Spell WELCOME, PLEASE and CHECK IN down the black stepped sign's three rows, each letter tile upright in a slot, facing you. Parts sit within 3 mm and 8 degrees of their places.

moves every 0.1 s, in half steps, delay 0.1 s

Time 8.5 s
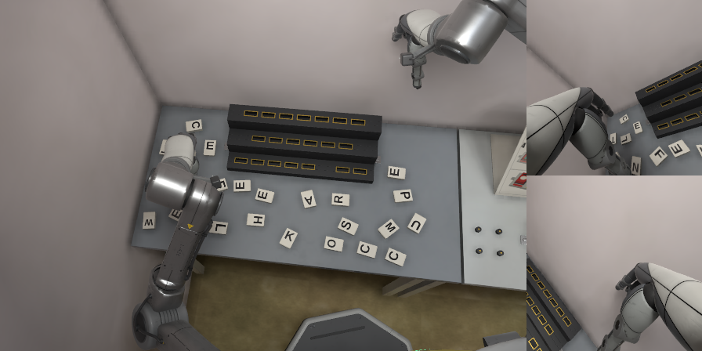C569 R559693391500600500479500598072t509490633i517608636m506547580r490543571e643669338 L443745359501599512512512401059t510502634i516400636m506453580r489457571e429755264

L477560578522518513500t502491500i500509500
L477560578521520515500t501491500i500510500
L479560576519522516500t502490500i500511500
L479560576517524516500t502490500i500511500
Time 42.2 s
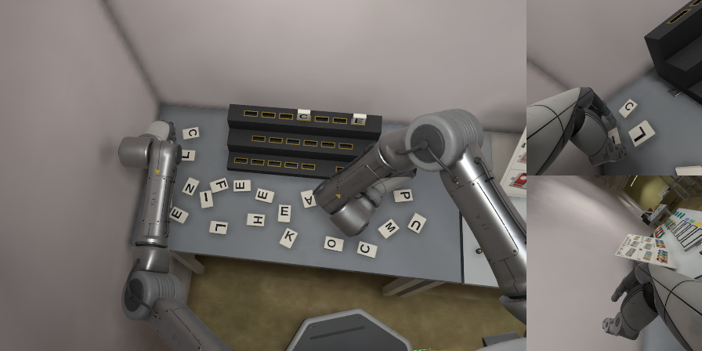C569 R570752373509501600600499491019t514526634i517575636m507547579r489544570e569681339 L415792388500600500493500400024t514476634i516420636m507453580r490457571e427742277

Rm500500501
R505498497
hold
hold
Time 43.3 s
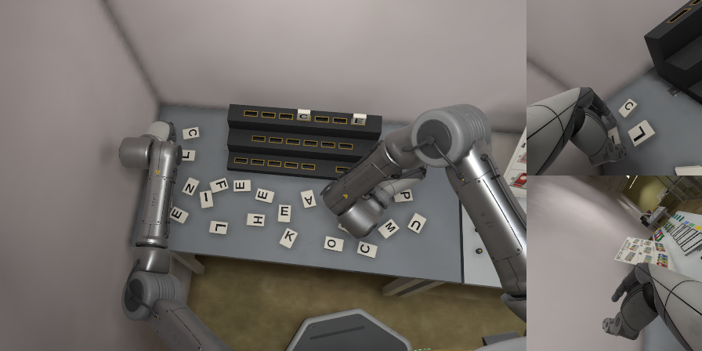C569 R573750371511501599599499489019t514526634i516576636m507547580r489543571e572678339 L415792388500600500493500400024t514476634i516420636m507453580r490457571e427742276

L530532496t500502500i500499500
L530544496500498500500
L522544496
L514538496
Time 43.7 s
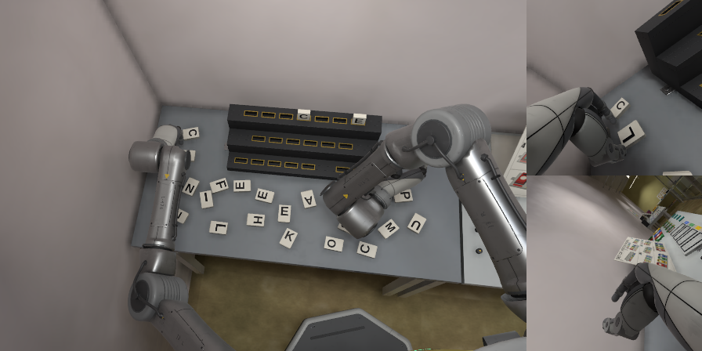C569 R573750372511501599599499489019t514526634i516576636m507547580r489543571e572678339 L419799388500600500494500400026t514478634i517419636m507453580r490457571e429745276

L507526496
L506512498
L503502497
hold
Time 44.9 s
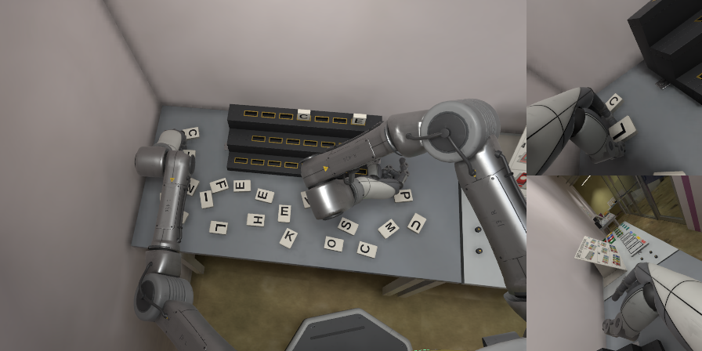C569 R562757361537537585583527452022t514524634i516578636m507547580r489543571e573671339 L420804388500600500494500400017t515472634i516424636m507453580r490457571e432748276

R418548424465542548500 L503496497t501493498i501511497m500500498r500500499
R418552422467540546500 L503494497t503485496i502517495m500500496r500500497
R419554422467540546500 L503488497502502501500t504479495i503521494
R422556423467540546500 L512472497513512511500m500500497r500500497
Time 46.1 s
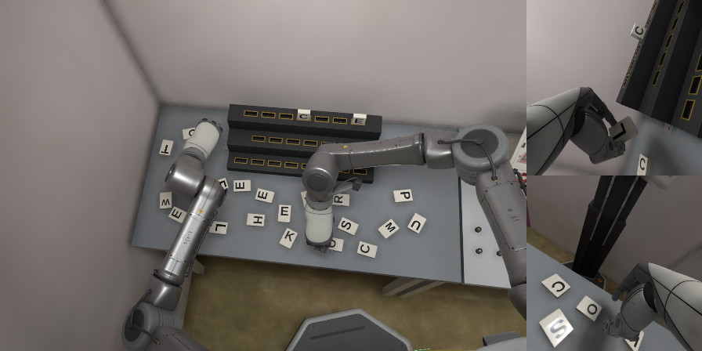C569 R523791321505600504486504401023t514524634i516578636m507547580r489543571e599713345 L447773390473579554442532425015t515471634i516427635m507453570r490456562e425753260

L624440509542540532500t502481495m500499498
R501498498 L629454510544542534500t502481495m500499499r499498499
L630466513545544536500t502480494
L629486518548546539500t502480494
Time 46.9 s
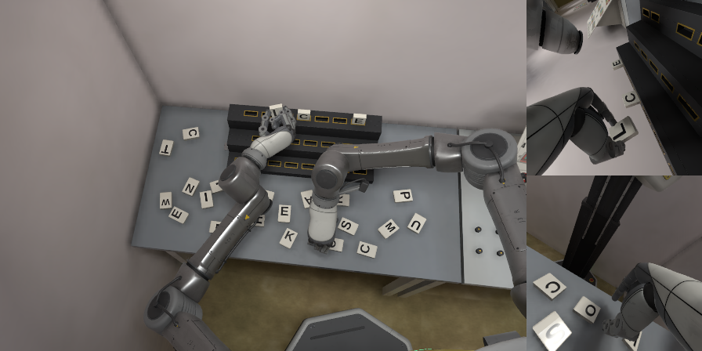C569 R524792321500600500482500402023t514524634i516578636m507547580r489543571e604717344 L495760398495517598401514493016t515471634i516427635m507452568r489453560e435758268

L517526516526528522500t502480495
L506514509514516513500t502481495
L502502501t502480494
Lt502480494
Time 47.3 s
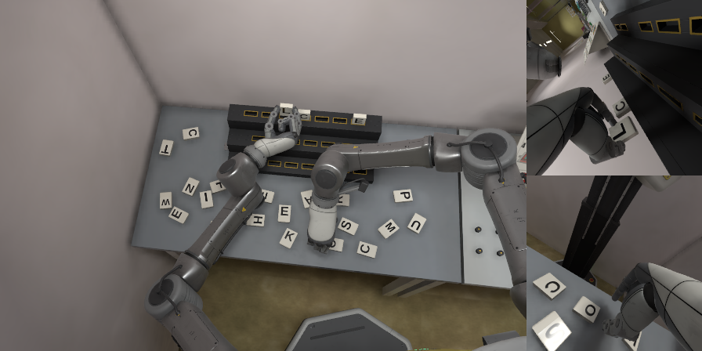C569 R523792321500600500482500402023t514524634i516578636m507547580r489543571e604717344 L499764401511500599401500511016t515471634i516427635m507452568r489453560e436754274

Lt502480494
Lt502480494
Lt502480494
R499500498 L502500499t502480494
Lt502480494
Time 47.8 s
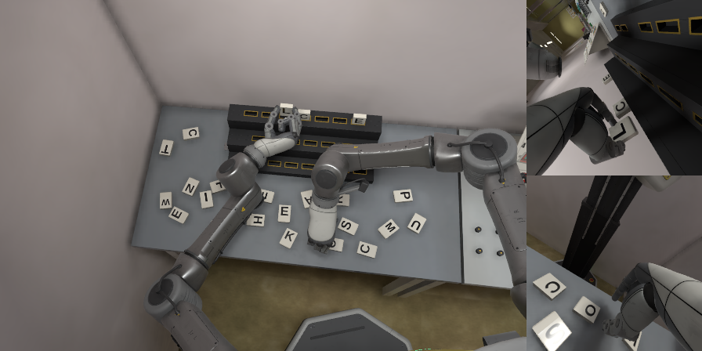C569 R523792321500600500482500402023t514524634i516578636m507547580r489543571e604717344 L499764401511501599401500511016t515471634i516427635m507452568r489453560e435754274

Lt502480494
L501498498t502480494
Lt502480494
Lt502480494
R507506496500502500500t500498500i500502500 L501500498501500498500t502480494
R517518495500504500500 L499506498503498495500t502480494
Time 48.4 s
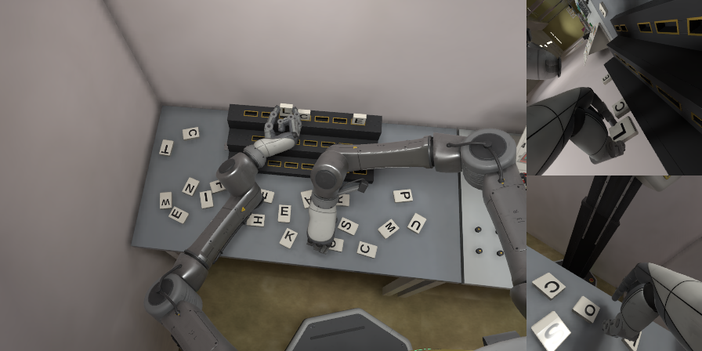C569 R523792321500600500482500402023t514524634i516578636m507547580r489543571e604717344 L499765401511500599401500511016t515471634i516427635m507452568r489453560e436754274

R524530496 L499510496502498493500t502480494
R524534496501504502500 L501510496t502480494
R517532495 L503508497502498499500t502480494
R514530496 L502506499t502480494
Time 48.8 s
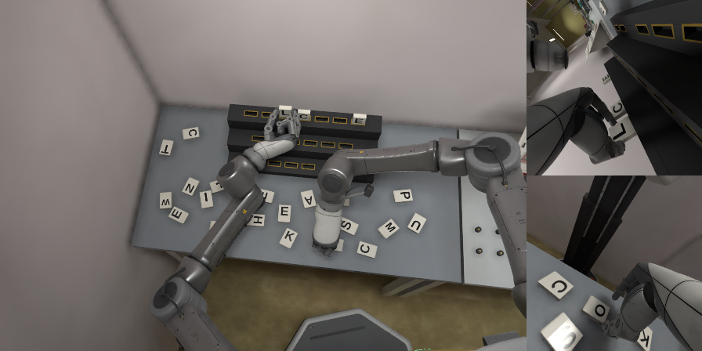C569 R527798320500600500479500402025t514522634i516580636m507547580r489543571e608721343 L498767401510499600401504510016t515471634i516427635m507452568r489453560e438757272

R510528497 L502506499498500501500t502480494
R505522497 L500506500496500501500t502480494
R503514497 L502504499496500501500t502480494
R501506498 Lt502480494
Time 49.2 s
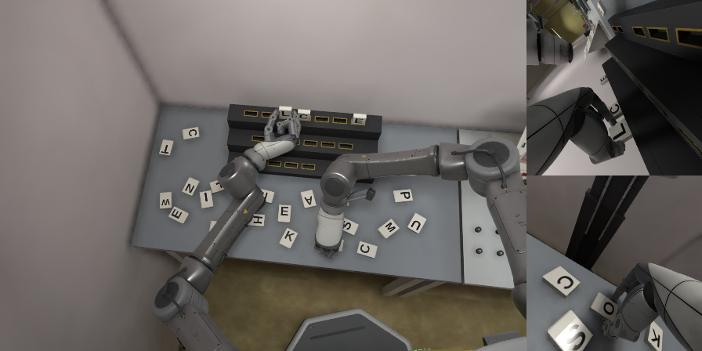C569 R528804320500600500479500402025t514522634i516580636m507547580r489543571e609724342 L498769402509500600400503509016t515471634i516427635m507452568r489453560e438758273

L501498498498500501500t502480494
Lt502480494
Lt502480494
Rt501504500i500496500 L501500498t500490498i501510498
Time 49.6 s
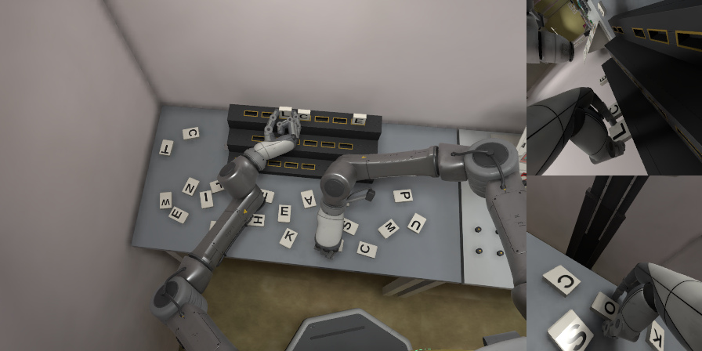C569 R528805320500600500479500402025t514522634i516580636m507547580r489543571e609725342 L498769402509501600400503509016t515471634i516427635m507452568r489453560e438757273

R501500498t501506500i500494500 L501508498t500501500i500501500
R501502498 L503510497i500499500
Rt501505500i500494500
R502502499t500499500i500497500 L501498489t500500499i500499500
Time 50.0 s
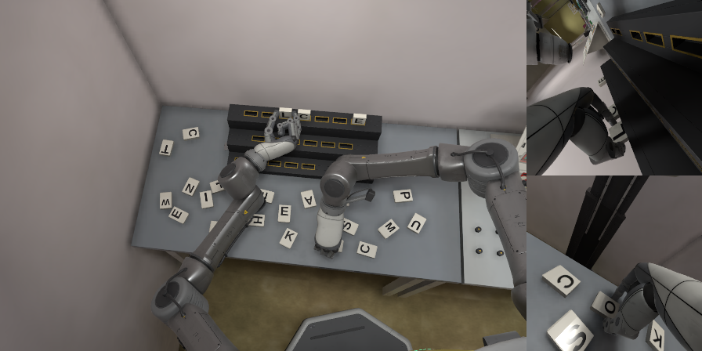C569 R528805320500600500479500402018t515527634i516575636m507547580r489543571e609725342 L498771401509501600401503509019t515473634i516425636m507452568r489453560e439758273

Rt500506498i501492498m500500499 L498496478
R502500499t501514496i502485495m500500497r500500497 L495492466498506507500
Rt502521494i503480493m500500496 L490488463491518519500t500500501m500500501
R502496499t501520495i502481495r500500497 L476482455483532531500t500501501m500501506r500502505
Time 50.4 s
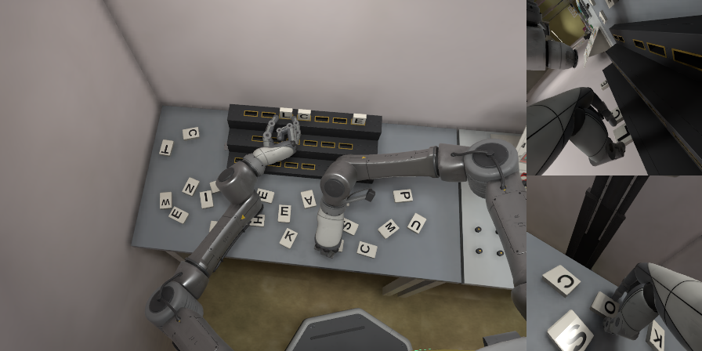C569 R529805320500600500479500402016t515528634i517573635m507547578r489543569e609725342 L498770397512503599401500512019t515473633i516424636m507452568r489453560e436757270

R502494499t501520495i502482495m500500497r500500497 L453482440476544543500r501503507
R504486499503504510500t501520495m500500497r500500497 L429488426472550551500m500500506r501503507
R507474502505510526500t501519495m500500497r500500497 L409494421469550554500m500500502r500501506
R510458514510516545500t501519495m500500497r500501497 L400502419468550552500m500500502r500500504
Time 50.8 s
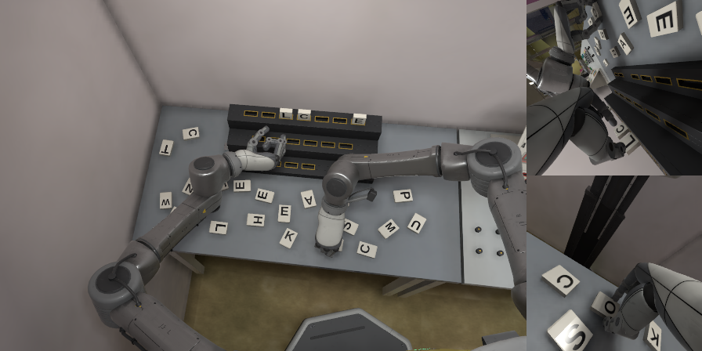C569 R528803320495600501477500403016t515528634i516573635m507547574r489544566e610724342 L488769384536525590413475542019t515474634i516424636m507453574r489457568e416723275

R513444532514522560500t501519495m500500497r500501497 L399508421470548549500m500500502e498364525
R510436553520526567500t501519495m500500497r500501497 L395514424471546549500e509396525
R507432573524532568500t501519495m500500497 L396516428473544546500m500500502r500500501e515426525
R502432586529536563500t501519495m500501498r500501498 L397522432473542546500m500500502e520444528
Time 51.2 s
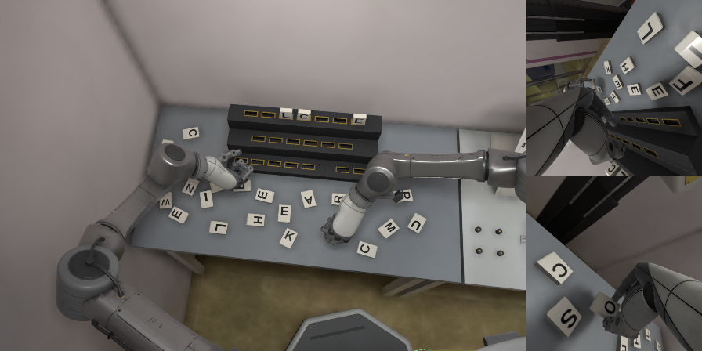C569 R528791329457589516462498407016t515528634i516573635m507547570r489545562e635726338 L468772366548555569443460572019t515474634i516424636m507453576r489456571e412693277

R500434595531538556500t501519495m500501498 L396526434473542546500m500500502
R497438600532540550500t501519495m500501499r500502499 L396528436471544547500m500500502
R496442604533542545500t501519495m500501499 L399530438471546549500m500500502
R493448607535544540500t501519495 L405532444471548553500m500500502
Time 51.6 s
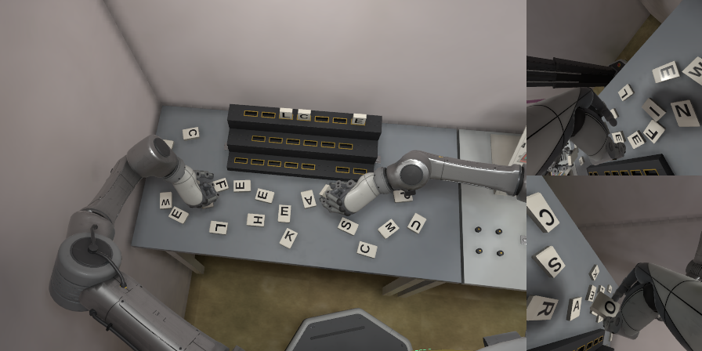C569 R526777350437562547439498421016t515528634i516573635m507548568r489546560e652733327 L446779352544579543480462591019t515474634i516424636m507453578r489457571e415684281

R491452608536548534500t501519495 L410534449469548556500e537506548
R490458602534552528500t501519495 L425536460471548555500e540520551
R487464590533550524500t501519495e472436551 L443534472472546551500e543528555
R487468584532550520500t501519495e451420565 L463526485475540546500e548528556
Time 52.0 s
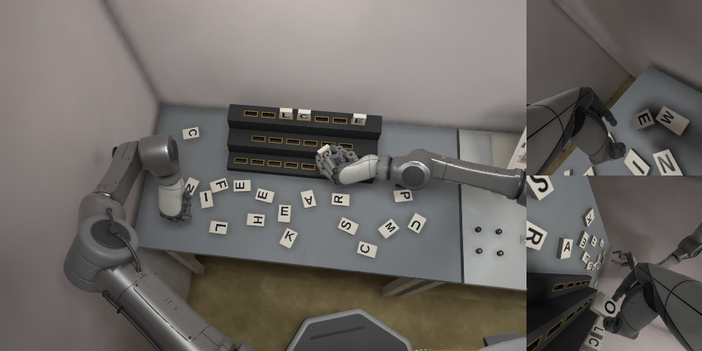C569 R525767374447533578417498445016t515528634i516573635m507549568r489547560e653737325 L428788341521597514523481595019t515474634i516424636m507453580r489456571e421683289

R490478587533558514500t501519495 L480520493481532536500
R491490583531564508500t500519495 L493512498488522526500
R492504570528566503500t500519495 L499502498493510514500
R492512550522558498500t500519495e405550507
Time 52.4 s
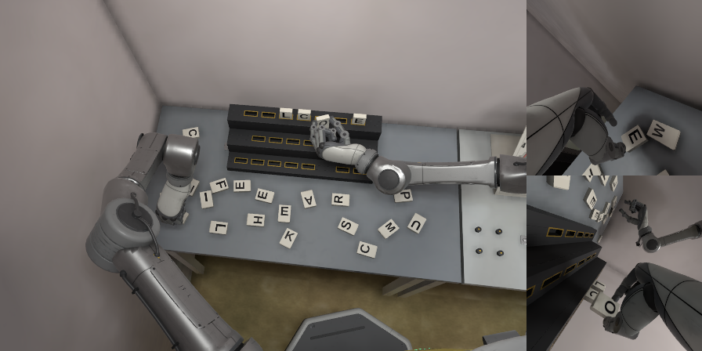C569 R523762392481511598402498481017t515528634i516573635m507549568r489547560e641727335 L423792340501600501544499590019t515474634i516424636m507453580r489456571e428687297

R493514529517548495500t500519495e417546499
R495512512512532497500t500519495e439534497
R501510502506516498500t500519495
R502502499502506499500t500519495
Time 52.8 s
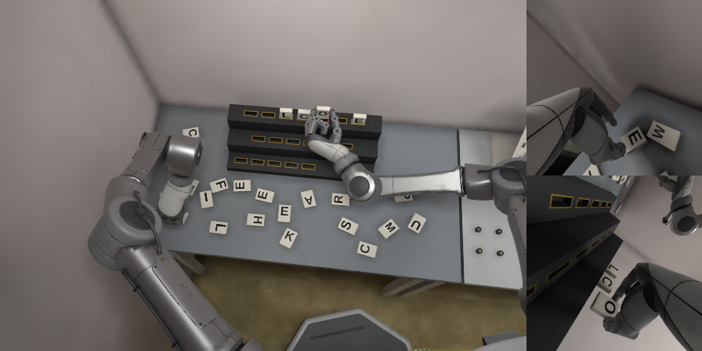C569 R523764399509500600400500509017t515528634i516573635m507549568r489547560e626736335 L423792340500600500544500590019t515474634i516424636m507453580r489456571e429687298

Rt500519495
R501498498t500519495
Rt500519495
Rt500519495 L500500500t500501500i500499499
R501504498501500504500t500519495 L493512504t499504500i500496499
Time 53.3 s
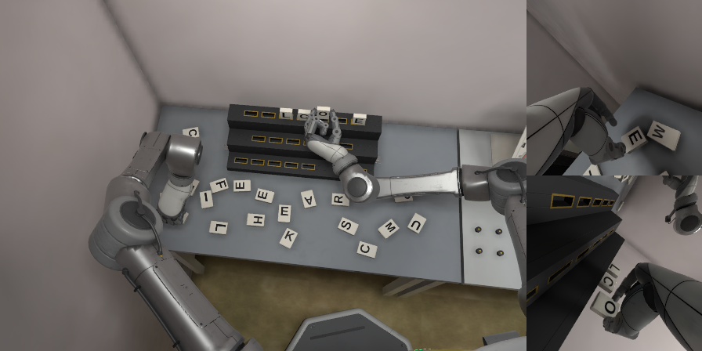C569 R523765399511500599401500511017t515528634i516573635m507549568r489547560e625737335 L423792340500600500544500590019t515474634i516424636m507453580r489456571e429687298

R503510495503502505500t500519495 L484524508i500496500
R501512496t500519495 L482532509
R501510498t500519495 L485532506
R501508498t500519495 L488530503
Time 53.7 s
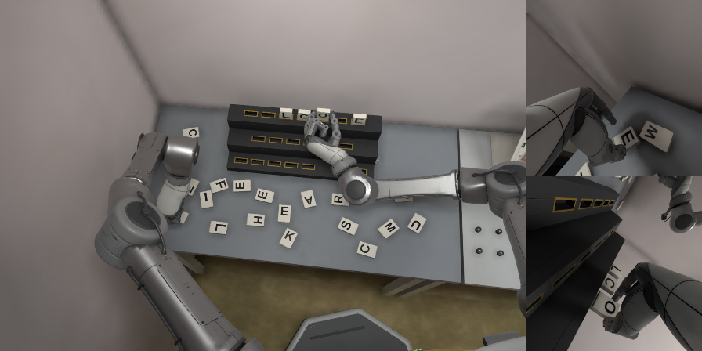C569 R523766398512499599401498512017t515528634i516573635m507549568r489547560e624739334 L420797341500600499544500590025t514477634i516420636m507453580r489456571e430692299

R503506497t500519495 L494528502
R503506497498500501500t499519495 L498522501
R504506499494500502500t499519495 L500516500
R502502499t499519495 L502508499
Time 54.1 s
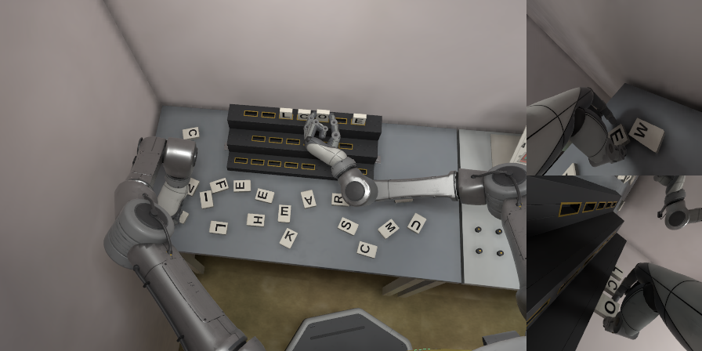C569 R523768398512499599401498512017t515528634i516573635m507549568r489547560e624740334 L418803342500600500544500590025t514478634i516420636m507453580r489456571e432698300

Rt499519495
Rt499519495
Rt499519495
Rt499519495
Rt499519495
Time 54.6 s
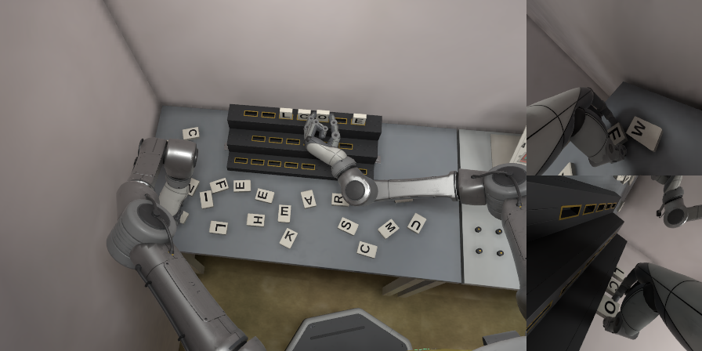C569 R523769398512501599401497512017t515528634i516573635m507549568r489547560e624740334 L418804342500600500544500590025t514478634i516420636m507453580r489456571e432699300

Rt499519495
R504496499t499519495
Rt499519495
Rt499519495
Rt499519495
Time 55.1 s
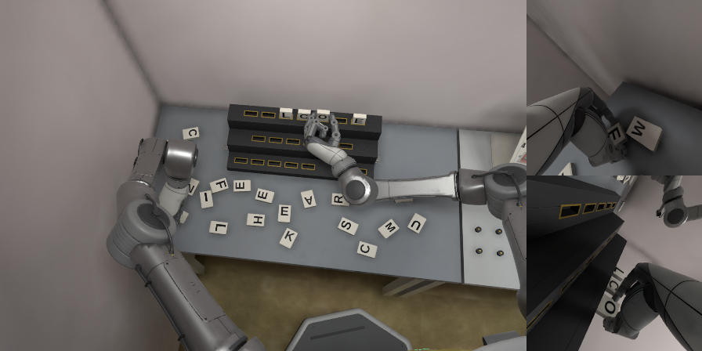C569 R524769398512501599401497512017t515528634i516573635m507549568r489547560e624740334 L418804343500600500544500590025t514478634i516420636m507453580r489456571e432699300

Rt499519494
R501502498t499510498i502491498 L503498497t501496500i500504500
R501508498t500500501i500499500 L503500497t501494500i500506500
R501510498t500499500i500501500 L501502498i500506500
R503504497 Lt501496500i500506500
R501498489t500500499i500501500 Lt500497500i500507499
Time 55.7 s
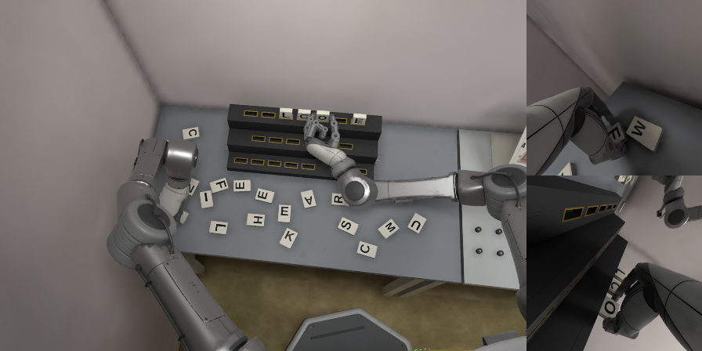C569 R523770398512501599401497512019t515526635i516574635m507549568r489547560e624741333 L418805342500600500544500590018t515473634i516424636m507453580r489456571e432699300

R500498477 Lt500497499
R502494467497490495500 L504498499t501489498i502513497m500500497r500500497
R508488461493474487500m500500501e545458513 Lt501482495i503519495
R522484451486456479500t500499500m500499506r500498505e577424519 L503496497t501480494i503520494m500500496r500500497
